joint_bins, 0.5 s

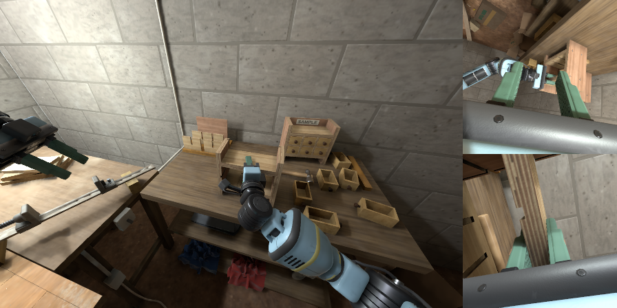R joints 68 14 -57 101 143 65 -22, 650 -48 987, 100 1 0, 0 0 100, 18. L joints 84 65 -24 90 118 -105 -54, 471 378 1106, 5 -70 -71, 100 7 1, 44. Torso joints 408. Base. Head 1 35. Camera 202 2 1331, 82 2 -57, 3 -100 0

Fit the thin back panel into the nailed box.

128 128 128 128 130 128 128 102 128 128 128 128 128 128 128 101 128 128 128 128 128 128
